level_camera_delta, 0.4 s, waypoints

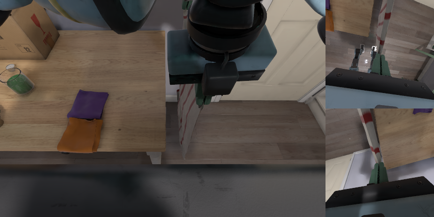R 68 227 488, -13 96 26, -99 -13 -3, 2. L 71 227 164, 9 99 9, 100 -9 -1, 2. Base. Head 0 58. Camera 1335, 0 85 53, 100 0 0

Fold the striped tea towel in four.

R499500501500500500498 L500500500500500500498 B497534500
